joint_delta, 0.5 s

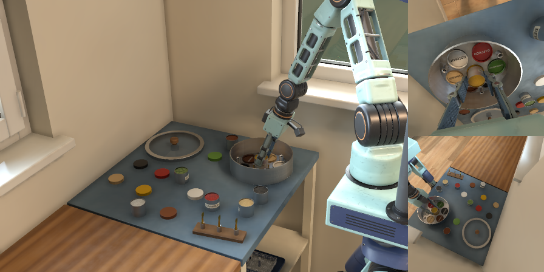R joints 52 37 23 127 -21 3 -17, 444 -196 52, 34 2 -94, -4 100 0, 46. Torso joints 381. Base. Camera -254 1245 990, 48 -74 -47, -85 -52 -5

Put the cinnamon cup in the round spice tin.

R522479525503504523498507
